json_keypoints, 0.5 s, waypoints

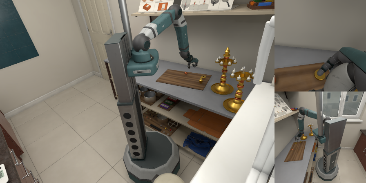R 429 441 149, -12 35 -93, 93 36 1, 23, tips 15 21 124, 15 73 126, 6 43 74. Base. Camera 244 -1036 865, -21 82 -53, 98 15 -15
{"arm": {"points": [443.8, 398.9, 260.5, 409.0, 433.6, 149.0, 448.8, 448.8, 149.5], "thumb": [15.2, 20.6, 124.5], "index": [15.3, 73.3, 125.5], "middle": [6.2, 43.2, 74.2]}, "base": [0.0, 0.0, 0.000]}

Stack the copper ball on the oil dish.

{"arm": {"points": [415.4, 527.1, 197.2, 376.8, 545.8, 83.2, 412.1, 569.6, 83.1], "thumb": [15.4, 20.5, 124.4], "index": [15.2, 73.4, 125.5], "middle": [6.2, 43.2, 74.3]}, "base": [0.1, 0.0, 0.000]}
